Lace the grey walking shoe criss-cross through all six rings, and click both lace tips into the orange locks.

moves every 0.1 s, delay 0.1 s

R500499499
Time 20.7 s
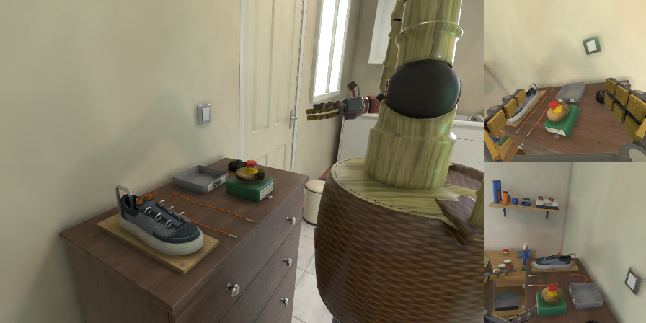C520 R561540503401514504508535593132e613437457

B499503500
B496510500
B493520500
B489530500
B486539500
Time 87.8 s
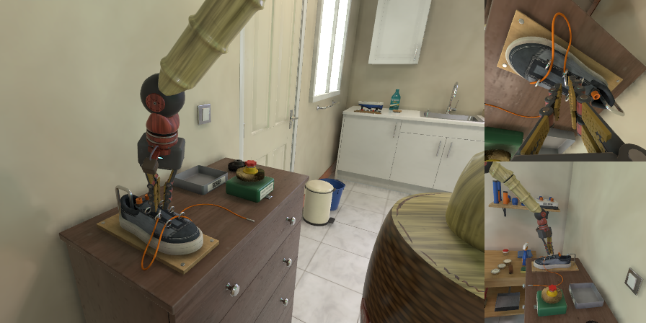C520 R446580400481595525402482495012e536449355

R498509500494501500500
R499509501497500500500
R500507500
R501506500
hold
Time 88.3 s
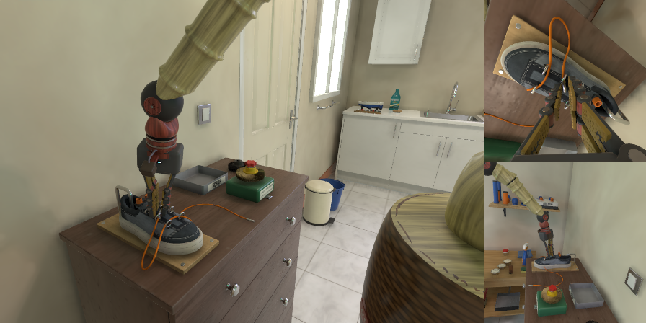C520 R445585400482597519402482496012e533451358

R501502500
hold
R501502500500500500488
hold
hold
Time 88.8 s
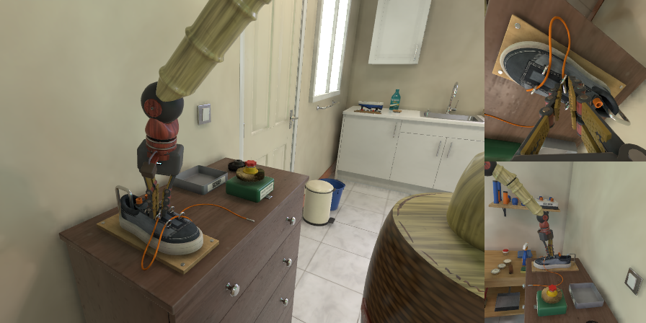C520 R445585400482597519402482496012e533452358

hold
hold
hold
hold
hold
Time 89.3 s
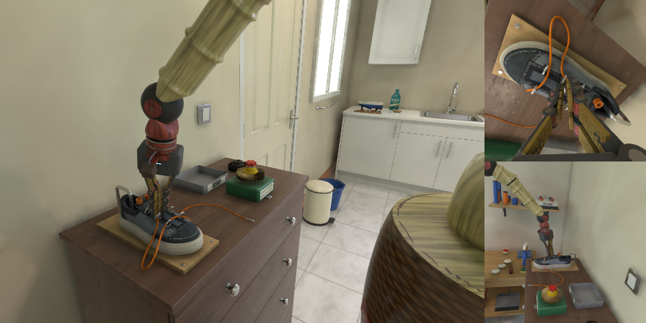C520 R445586400482597519402482496005e533452358

hold
hold
R501499500504501501500
R501497500508502501500
R502496500512502500500
R502495501513502500500
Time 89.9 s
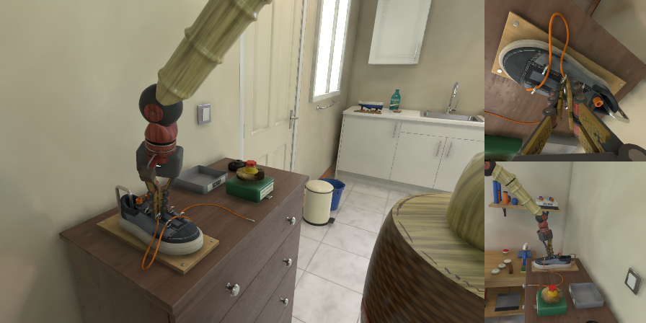C520 R445585400482595526402482497005e533452356

R502494501514502500500
R502494501514503501500
R503493502513505501500
R503493504512507501500
R504490505511509501500
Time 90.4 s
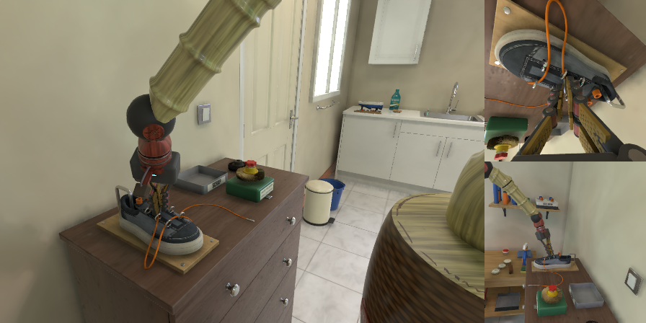C520 R445583401483587547402482499005e535456349

R506489507510511500500
R508485510506512500500
R511483515503513500500
R514483522499512500500
R515486528496511498500
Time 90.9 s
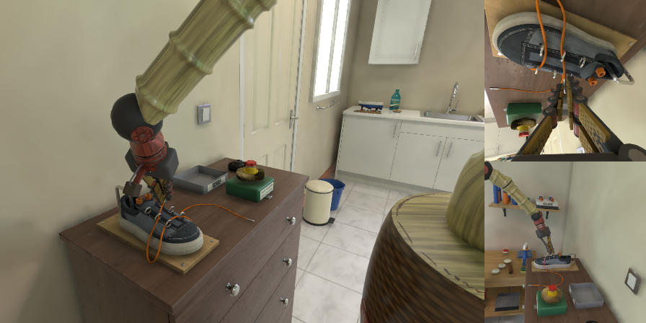C520 R448577406494580559403481516005e535458347

R514492535491507493500
R512499540486503489500
R514500544485501490500
R518496546487502494500
R523489547490503499500
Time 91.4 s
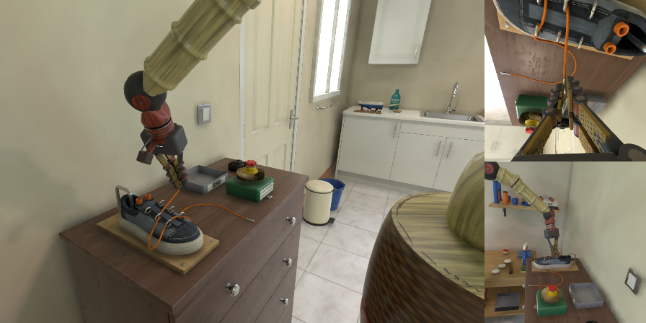C520 R455575425510590543404498526005e530457359

R527485546492504501500
R526484542495504502500
R522486537497503502500
R518489531498502501500
R516490527499502500500
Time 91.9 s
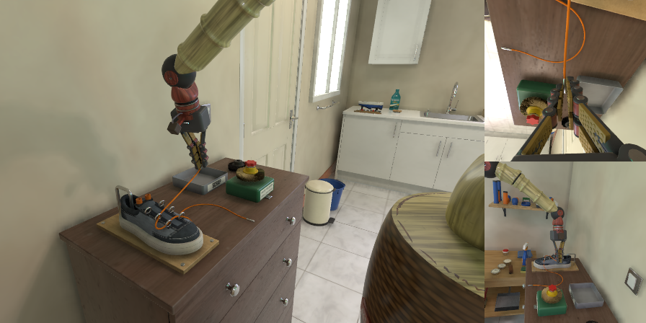C520 R466569447510594532405499532005e535453373

R516490525499502500500
R517490526499501500500
R517490526499501501500
R517489526499501501500
R517489526499501501500
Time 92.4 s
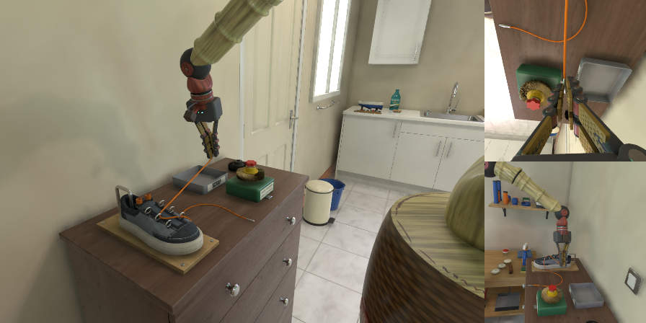C520 R474565461510595529406500535005e539453380

R516490525499501500500
R510493515499501500500
R505497505
hold
hold
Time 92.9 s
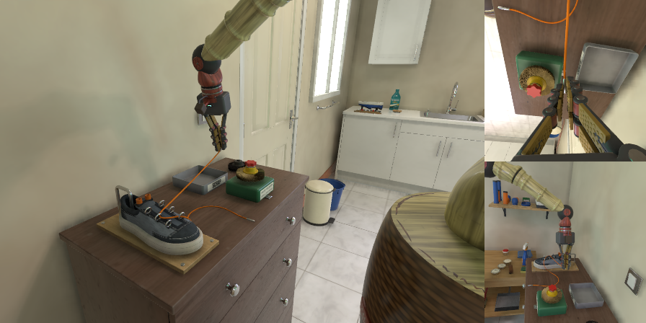C520 R479563470510596527407500536005e541453385

hold
hold
R501498499
R501497498
Re502515497
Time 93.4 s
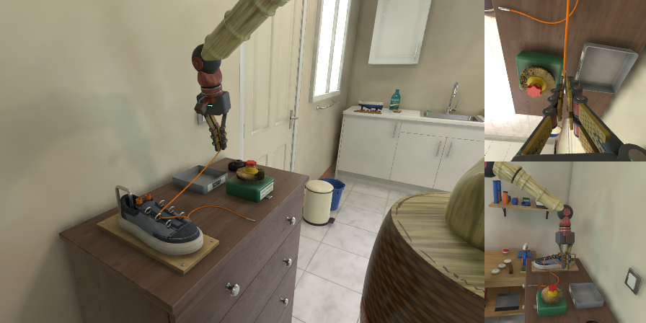C520 R479563470510596527407500536005e541453385

hold
hold
hold
hold
hold
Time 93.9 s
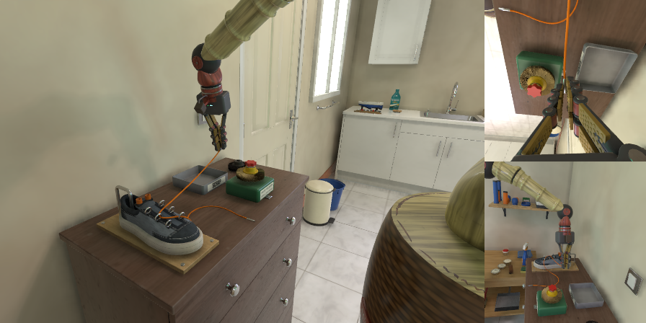C520 R479562469510596527407500536005e542454384

R500513486495492501500
R498528473490484502500
R497538466488480502500
R496535467488479502500
R495535468487478502500
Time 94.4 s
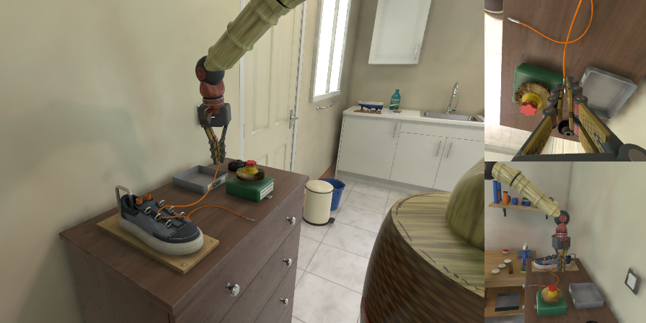C520 R477574460504598517401502515005e542455385

R494533471486477502500
R491529478489476502500
R488524485493474501500
R484521490497473501500
R481518493499472501500
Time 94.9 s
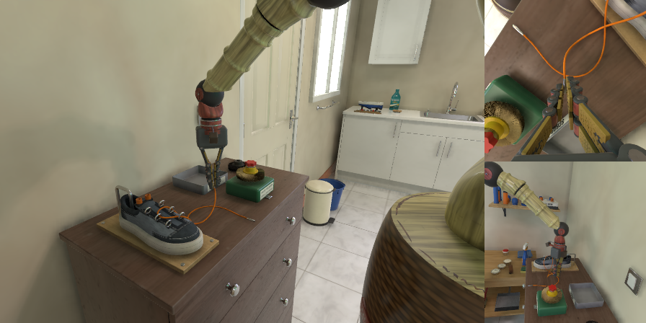C520 R473589449500600500404500473005e538462388

R481516496500472501500
R481514499501472501500
R481512501501472501500
R481511501500473500500
R479510502500476500500
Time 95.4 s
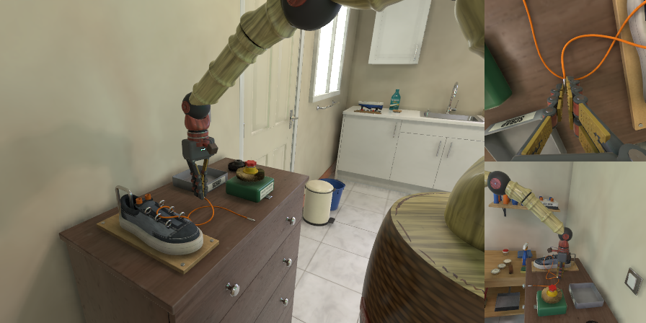C520 R462598448500600500428500431005e531471390

R475510503500479501500
R471509505500481501500
R470508506500482501500
R473506506501485501500
R479506505501488501500
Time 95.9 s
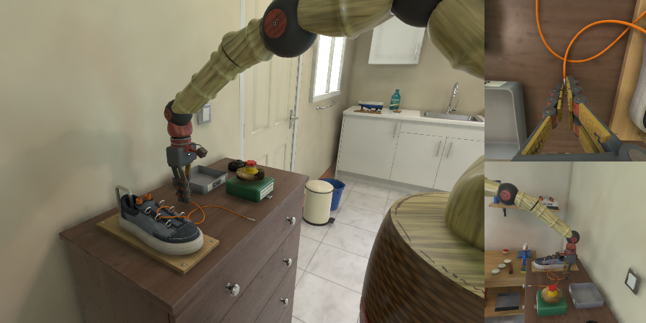C520 R448604451501600499457500410005e522483393

R485505503501493501500
R490505501500497501510
R495502500
hold
hold
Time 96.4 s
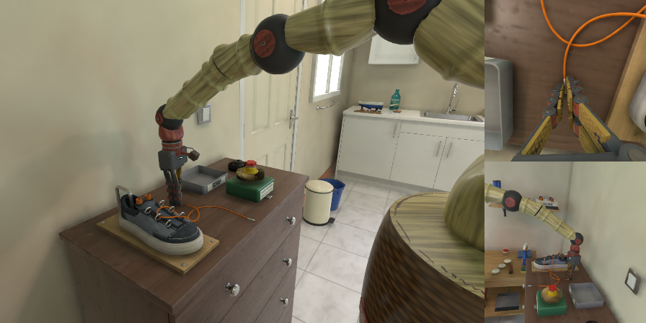C520 R442607453500600500465500406006e517491395

R501498499
R501499499
hold
hold
hold
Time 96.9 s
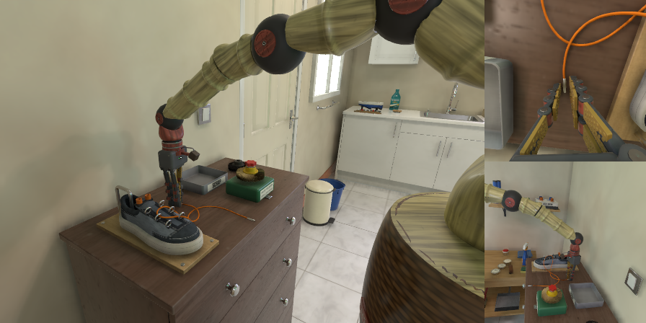C520 R442607453500600500465500406016e517491395

hold
hold
hold
hold
hold
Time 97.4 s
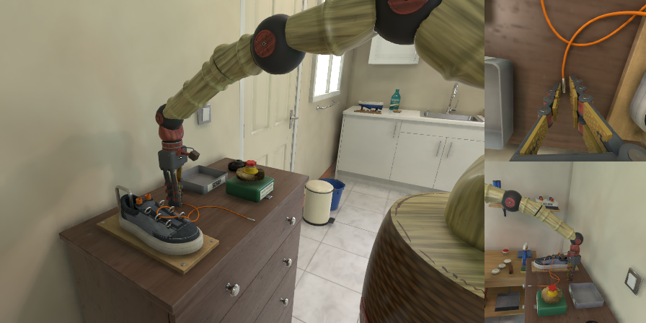C520 R442607453500600500465500406016e517491395

hold
hold
hold
hold
hold
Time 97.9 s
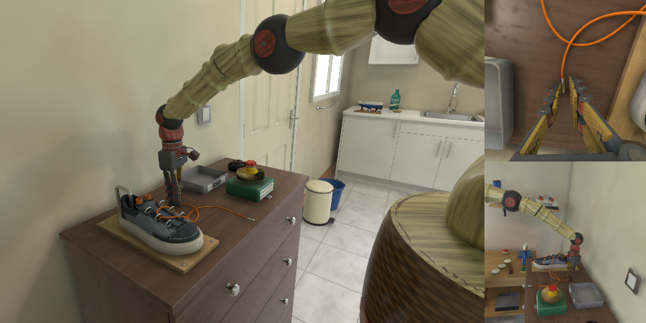C520 R442607453500600500465500406016e517491395

hold
hold
R501497499500502500503
R501489499500513500500
R501480499501527500500
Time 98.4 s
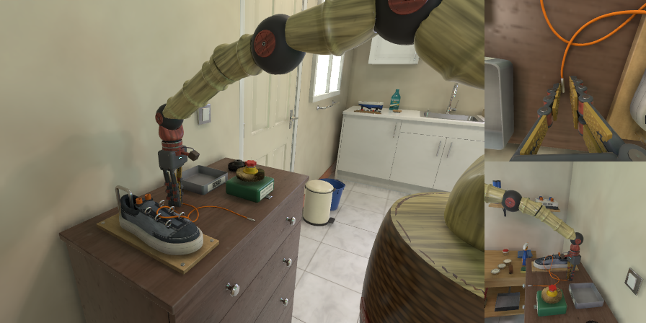C520 R442606453500600500463500407016e517491395

R501476498501540500500
R502480497500549500500
R502483498500554500500
R502484499500555499500
R504484497500554499500
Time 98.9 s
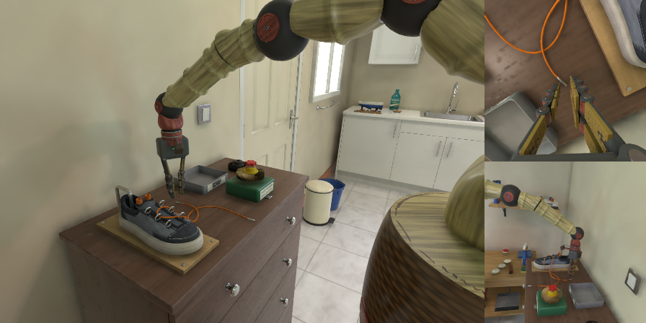C520 R442597453499600500408500460019e518485394

R507485496500554499500
R509485496501555500500
R512488495500555500500
R513491494500555500500
R513493494500554500500
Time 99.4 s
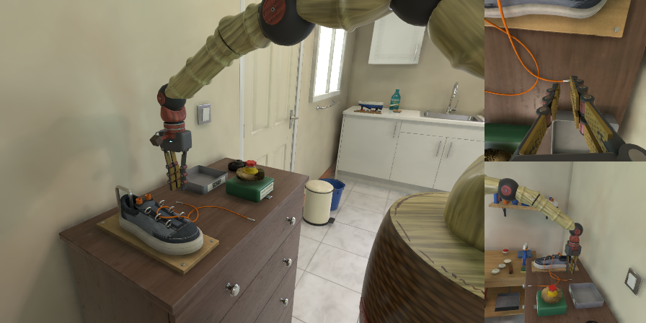C520 R446591452500600500414500551019e521478393

R514497493501554499500
R514500494501554499500
R512504494500555499500
R510508495500554500500
R507515496500547500500
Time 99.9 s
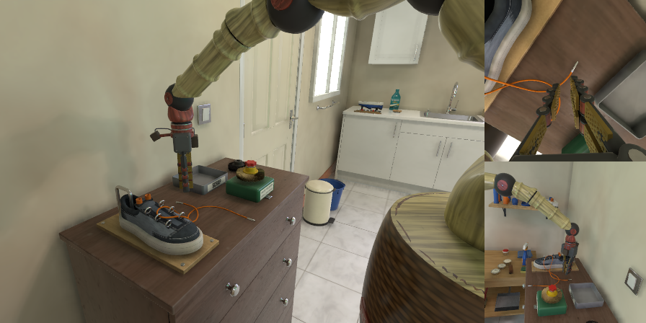C520 R451592449500600500492500600019e524472391

R505518497501537500500
R503512498501521500500
R502504498500508500500
hold
R501497499500500500500
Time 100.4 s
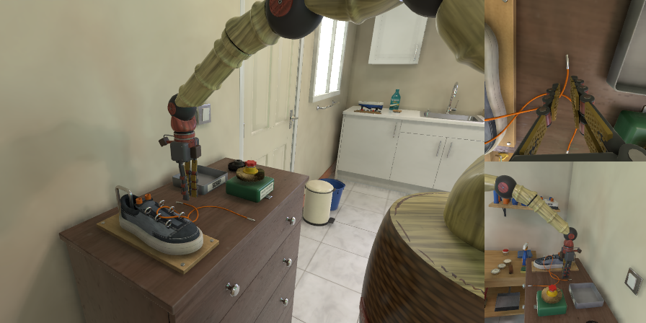C520 R453599449500600500535500594019e524475392

R501497499
hold
R500505500500504500500
R499515502500512500500
R499522502500514500500
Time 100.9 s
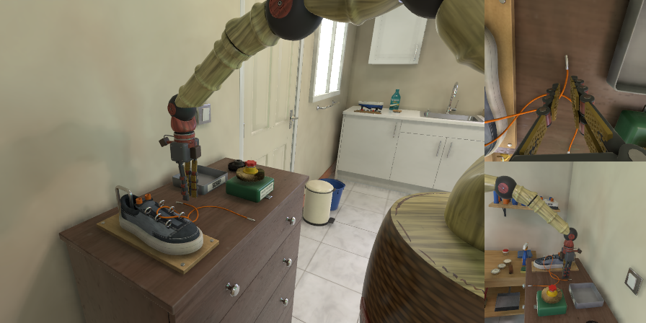C520 R453600449500600500539500592019e523475392

R499520501
R500513500
hold
R502503498
hold
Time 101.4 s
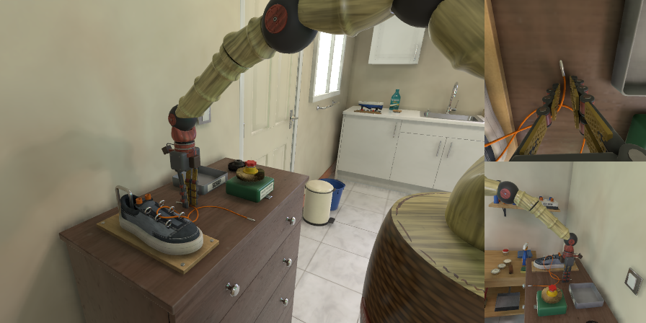C520 R452607450500600500548500588019e522481394

hold
R502504497
R503505497500500500491
R503506497500500500491
R503506497499500499491
R503506497499500499500
R503505497499500500492
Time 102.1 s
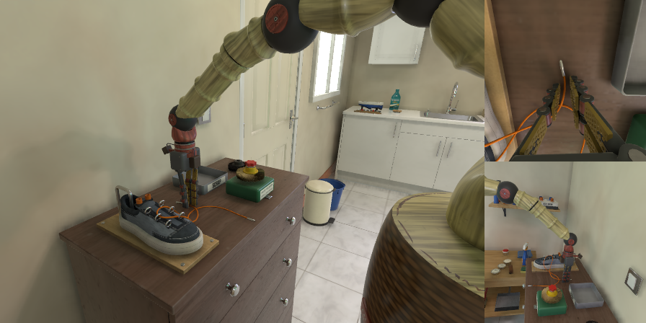C520 R452607450500600501548500588016e522482394

R503505495499499500495
R503505495499499499495
R502505495500500499491
hold
hold
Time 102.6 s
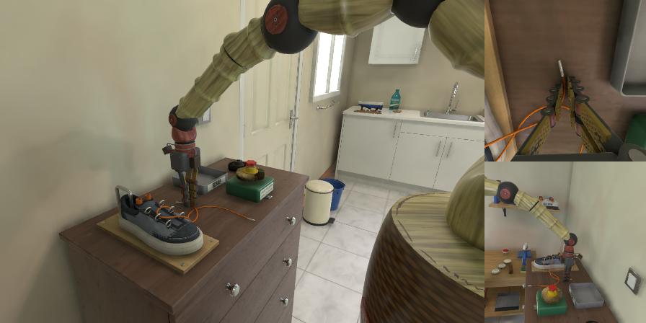C520 R452607451500600501548500588009e522481394

R503504496
hold
hold
hold
hold
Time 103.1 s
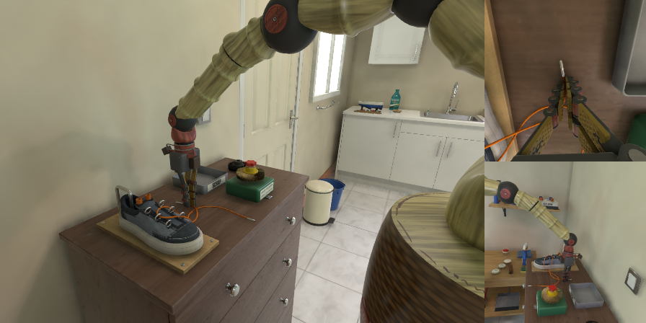C520 R452607450500600501549499587003e522481394

hold
R507488495
R511472492499499500500
R514459486501495502500
R517459478502491505500
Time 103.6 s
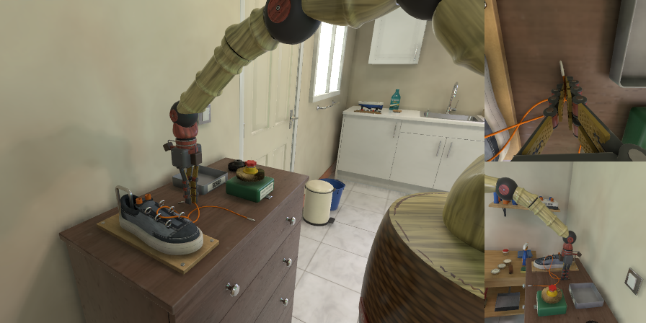C520 R454601449499600500548500588003e524477393

R519468468504488511500
R519476462505487517500
R518484459505487520500
R517487460504488520500
R514488464503489519500
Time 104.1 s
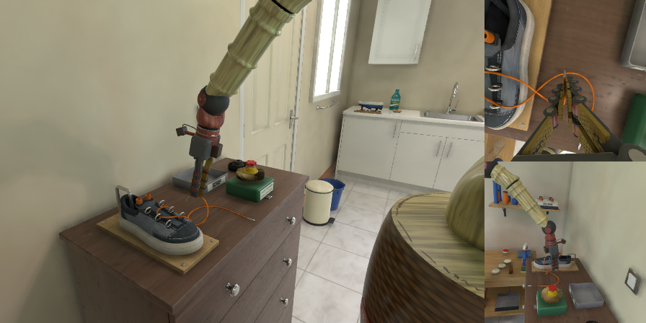C520 R463588432474596506528501596003e540454379

R511489466502489518500
R508488467502490518500
R506487466502491518500
R503488471501494518500
R501493482500497517500
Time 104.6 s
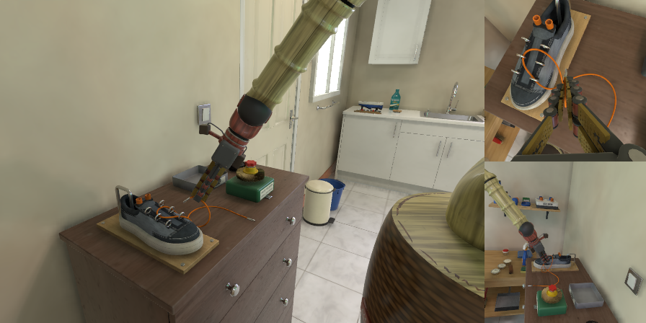C520 R468583415445583504511503599003e561453364

R498499492500499516500
R495501496501500516500
R494502496501500516500
R495500495501500516500
R495498494501500516500
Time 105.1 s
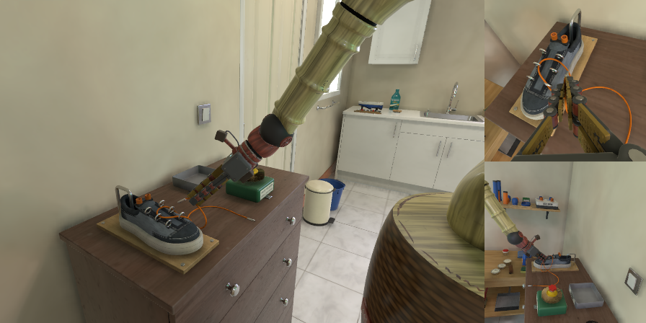C520 R466584411425566503509505600003e568458361

R495498494501500515500
R494499494501500515500
R494500494501500516500
R495500495501500513500
hold
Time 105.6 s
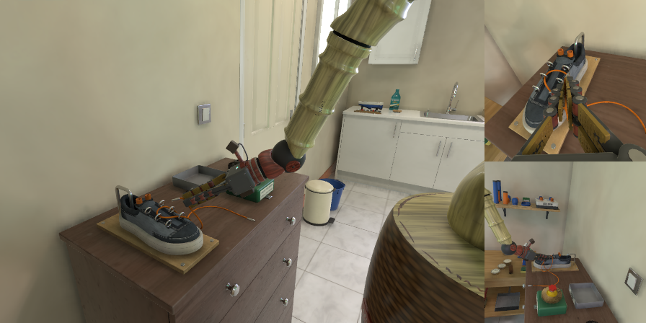C520 R463584408410544504507506600003e564464366

hold
hold
hold
hold
hold
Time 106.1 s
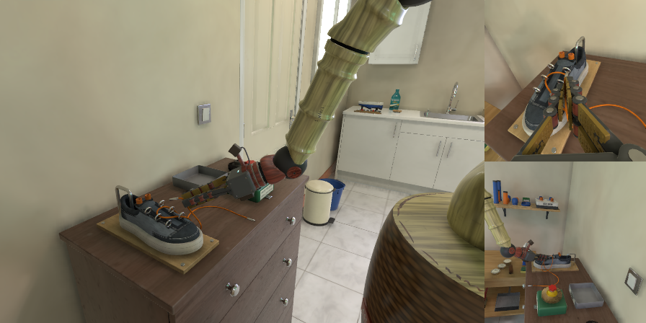C520 R463584408409541504507506600003e563466368

R498500501501495500500
R496502503501490500500
R494504506501486500500
R495504506502487500500
R497502504501492500500
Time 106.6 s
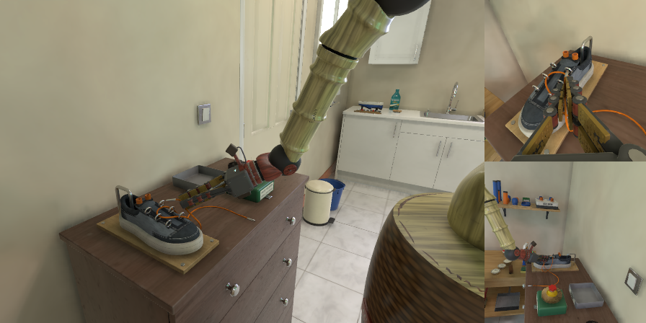C520 R461586409409541492493504600003e561468373

Re483493522
hold
R502497497501500500500
Re488494513
Re488494514
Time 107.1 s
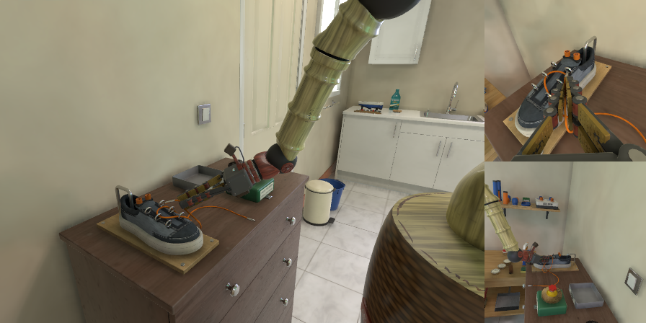C520 R460586410410541488488503599003e559469377

Re490497511
hold
hold
hold
hold
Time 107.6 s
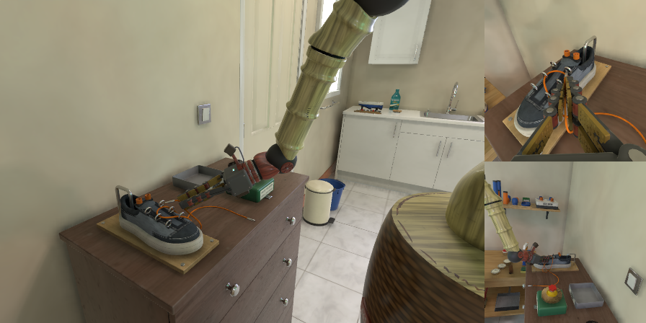C520 R460586410410541488488503599003e556467380

hold
hold
hold
R501498499
R501498499
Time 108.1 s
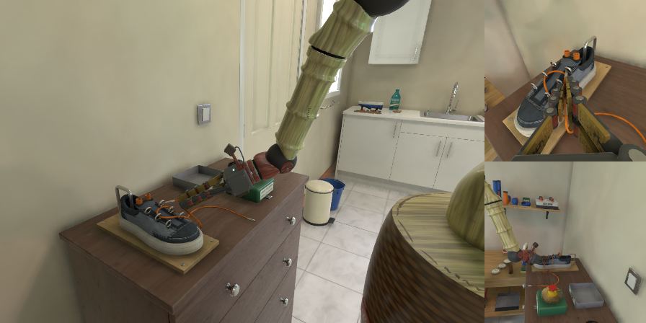C520 R460586410410541488488503599003e556467380

R500499499
R498500500
R497500500
R497500500
R497501499
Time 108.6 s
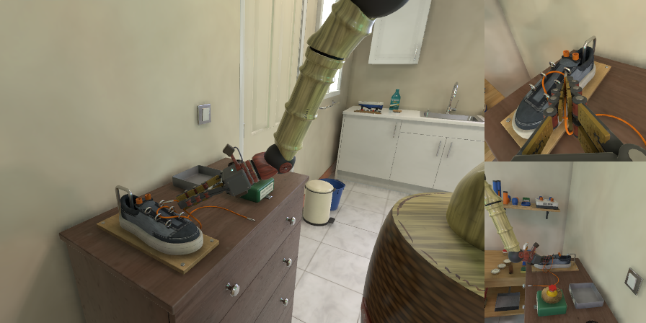C520 R459587411410541488488503599003e556467380

R496501499
R496500499
R497499500
R499499499
hold
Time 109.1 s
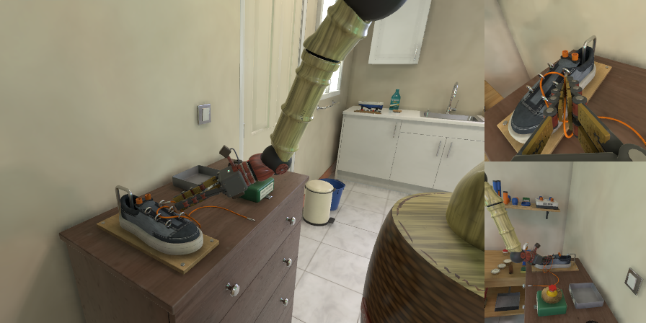C520 R457588411410541488488503599003e554469380

hold
R501498499
hold
hold
R500499502
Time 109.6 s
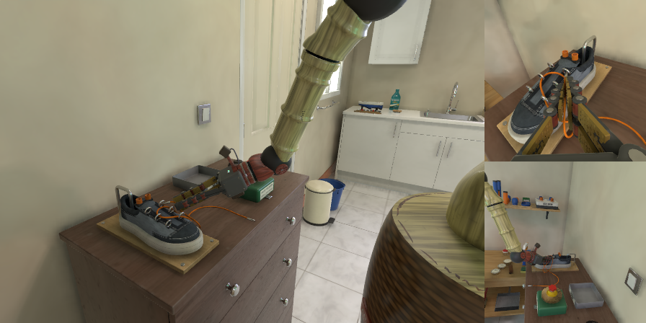C520 R457588411410541488488503599003e554469380

R499499505
R497499505500498499500
R497500504501496497500
R496498503502492494500
R498497502503489491500
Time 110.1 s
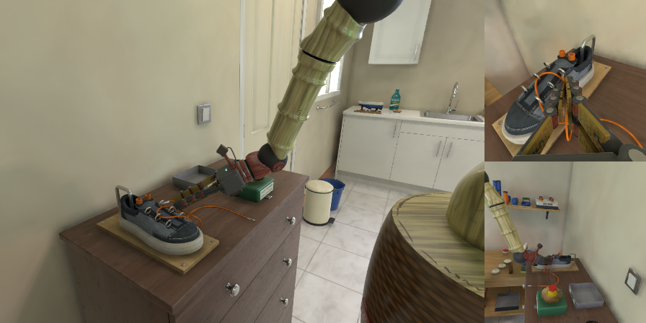C520 R456589413411544485485503599003e553469382

R498495502503487489500
R498496502503486489500
R498496502503486489500
R498497502504487489500
R497497501505487489500
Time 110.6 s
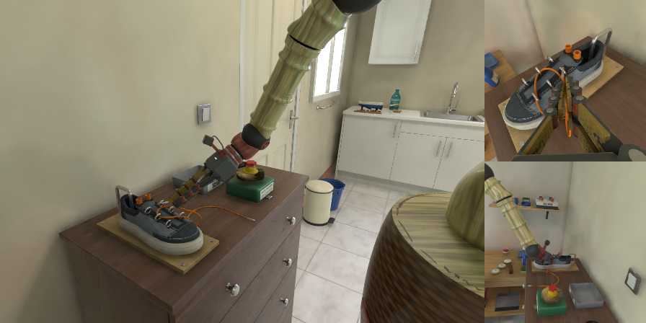C520 R454588415426560469463503593003e549465387

R496496500506487489500
R496496500506487490500
R496496500507487490500
R496497500507488490500
R496497500507490489500
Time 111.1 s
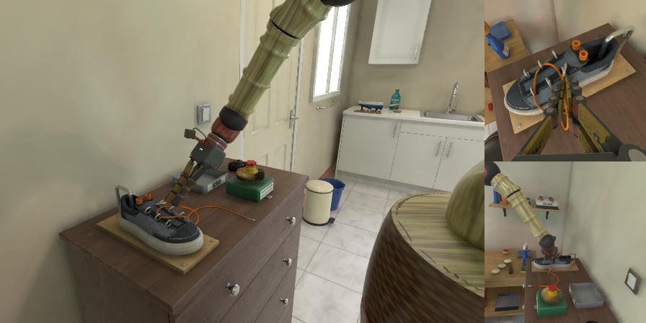C520 R452587416446575462444502583003e542461389

R499497498508496488500
R500496497509501488500
R501497496507503493500
R502500496502503498500
hold
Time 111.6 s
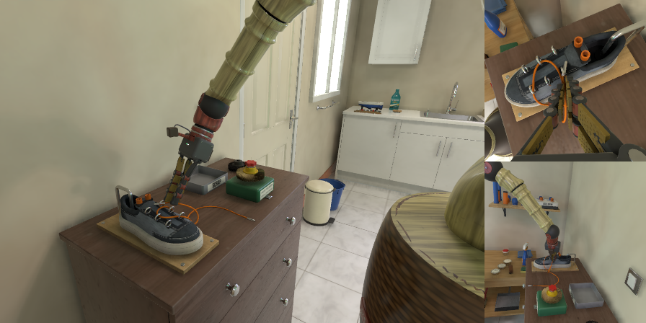C520 R451586416461587471441501581003e537456385

hold
hold
hold
R501500497500500500510
R501500497500500500509
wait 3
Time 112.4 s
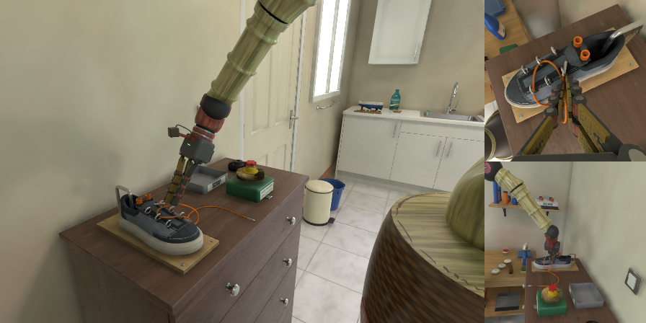C520 R451586416460587470442502582004e538456385

hold
hold
hold
hold
hold
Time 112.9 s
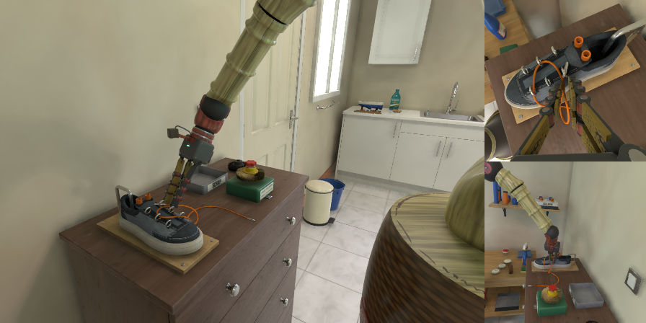C520 R451587415460587470442502582012e537457385

hold
hold
hold
hold
hold
